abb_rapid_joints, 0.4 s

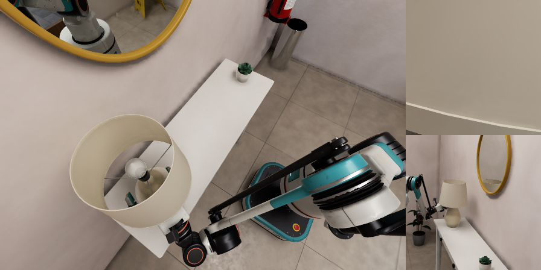R joints -57 58 149 60 -79 97, 593 472 1038, 82 -30 49, -34 -94 0, 120. Torso joints 20. Camera 405 489 1572, 23 -38 -89, -83 -55 2
MoveAbsJ [-57.0,57.9,149.2,60.2,-78.8,96.9], vmax, fine, tool0;
g_MoveTo 119.8;
Set_torso [19.5];

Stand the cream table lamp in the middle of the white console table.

MoveAbsJ [-57.1,57.9,149.1,60.3,-78.8,96.7], vmax, fine, tool0;
g_MoveTo 64.5;
